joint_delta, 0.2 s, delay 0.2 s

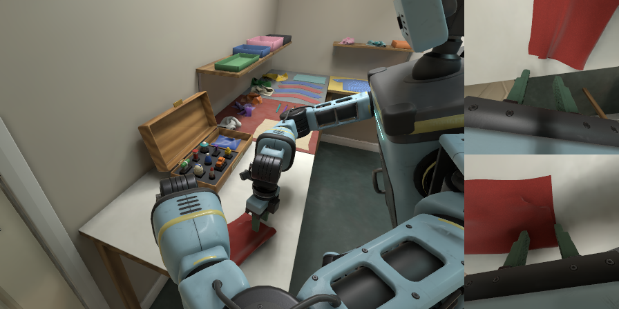R joints 91 -1 -89 90 67 -92 107, 382 93 814, -1 0 -100, -27 -96 1, 43. L joints 100 51 -88 97 80 -83 -65, 515 296 847, 0 1 -100, -93 36 0, 40. Torso joints 425. Base. Camera 295 573 1374, 31 -78 -55, -92 -38 3

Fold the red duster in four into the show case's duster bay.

R502500492497502509539500 L502501501501501499501500 T499 B500500500
